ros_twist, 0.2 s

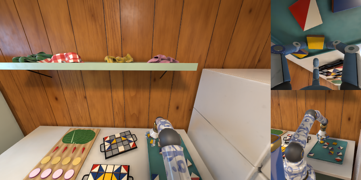R 700 34 29, 16 20 -97, -54 84 8, 60, tips 0 -38 140, 33 19 140, -32 19 139. Base. Camera 33 154 768, 93 3 -35, 4 -100 0

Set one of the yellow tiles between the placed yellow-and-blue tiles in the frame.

twist: {linear: {x: 0.001, y: 0.001, z: -0.016}, angular: {x: 0.00, y: 0.00, z: 0.00}}
gripper: {position: 0.060}
thumb: {thumb_x: 0.000, thumb_y: 0.000, thumb_z: 0.000}
index: {index_x: 0.000, index_y: 0.000, index_z: 0.000}
middle: {middle_x: 0.000, middle_y: 0.000, middle_z: 0.000}
cmd_vel: {linear: {x: 0.000, y: 0.000}, angular: {z: 0.00}}
